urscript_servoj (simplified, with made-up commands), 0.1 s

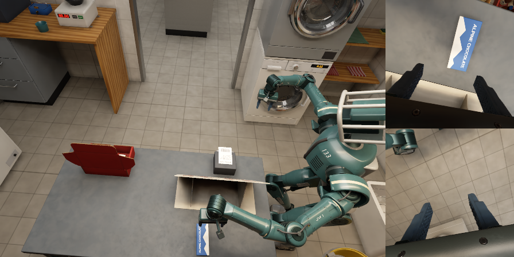R joints 83 76 -65 116 -84 107 -48, 374 -351 162, 0 0 -100, 100 -1 0, 60. L joints 88 47 -72 55 -100 103 -71, 568 426 138, -1 -1 -100, 98 21 -1, 84. Torso joints 290. Base. Camera 616 790 1194, 11 -63 -76, -97 -22 4
right: servoj([1.4456, 1.3197, -1.1375, 2.0270, -1.4574, 1.8624, -0.8446])
right: rq_move(115)
left: servoj([1.5381, 0.8141, -1.2563, 0.9534, -1.7532, 1.8043, -1.2389])
left: rq_move(60)
set_torso([0.290])
set_base([0.000, 0.000, 0.0000])

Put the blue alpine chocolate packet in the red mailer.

right: servoj([1.4461, 1.3199, -1.1371, 2.0278, -1.4560, 1.8629, -0.8436])
left: servoj([1.5655, 0.6926, -1.2733, 0.7485, -1.7879, 1.7649, -1.3277])
